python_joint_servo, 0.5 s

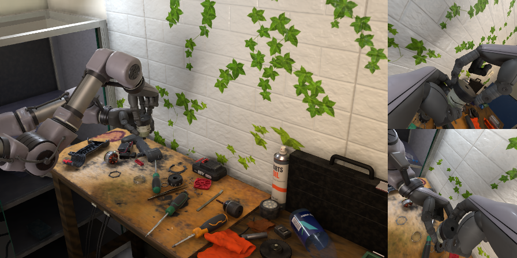R joints 54 -7 78 10 -96 -21, 687 -168 950, 3 -1 -100, 87 49 2, 44, tips 13 17 124, 23 75 125, 5 76 125, -12 43 55, -28 40 50. L joints 51 -21 48 55 -53 10, 691 -166 908, -17 -95 -27, -98 19 -5, 33, tips 15 -22 124, 23 -73 125, 5 -66 126, -12 -43 56, -28 -40 51. Torso joints 328. Base. Camera -29 -1119 1462, 64 64 -43, 70 -71 -3
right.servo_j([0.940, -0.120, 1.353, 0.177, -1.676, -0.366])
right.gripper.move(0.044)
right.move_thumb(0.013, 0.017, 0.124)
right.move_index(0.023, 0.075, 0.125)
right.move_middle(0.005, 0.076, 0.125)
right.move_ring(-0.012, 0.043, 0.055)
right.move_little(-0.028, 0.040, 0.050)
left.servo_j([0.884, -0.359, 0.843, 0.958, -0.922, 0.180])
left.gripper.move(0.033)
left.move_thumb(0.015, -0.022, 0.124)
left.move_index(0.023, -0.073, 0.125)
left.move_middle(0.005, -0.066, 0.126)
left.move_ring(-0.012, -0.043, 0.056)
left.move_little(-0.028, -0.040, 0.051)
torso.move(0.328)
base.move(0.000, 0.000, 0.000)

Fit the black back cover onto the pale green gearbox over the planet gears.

right.servo_j([0.891, -0.210, 1.355, -0.139, -1.595, -0.068])
right.gripper.move(0.029)
right.move_thumb(0.022, 0.061, 0.107)
right.move_index(0.021, 0.053, 0.120)
right.move_middle(0.005, 0.052, 0.117)
left.servo_j([0.882, -0.360, 0.851, 0.952, -0.918, 0.188])
left.gripper.move(0.018)
left.move_thumb(0.022, -0.063, 0.107)
left.move_index(0.022, -0.050, 0.118)
left.move_middle(0.005, -0.044, 0.115)
left.move_little(-0.028, -0.041, 0.051)
